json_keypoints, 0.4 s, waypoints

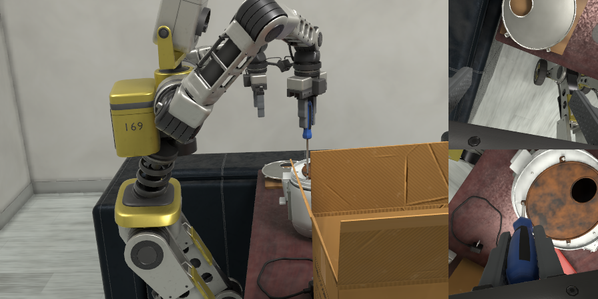R 364 -68 327, -3 -1 -100, 69 72 -3, 24. L 287 391 241, 0 0 -100, 0 -100 0, 110. Base. Camera 97 -1621 817, 3 94 -33, 100 -6 -7
{"right": {"points": [367.6, -66.2, 447.0, 349.3, -83.9, 327.7, 379.6, -52.1, 326.4]}, "left": {"points": [287.4, 390.6, 361.0, 287.5, 325.6, 241.0, 287.4, 455.6, 241.0]}, "base": [0.0, 0.0, 0.000]}

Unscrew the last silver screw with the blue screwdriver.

{"right": {"points": [368.4, -65.1, 445.3, 355.3, -69.8, 325.7, 374.8, -65.5, 325.1]}, "left": {"points": [287.4, 390.6, 360.9, 287.5, 325.6, 240.9, 287.4, 455.6, 240.9]}}
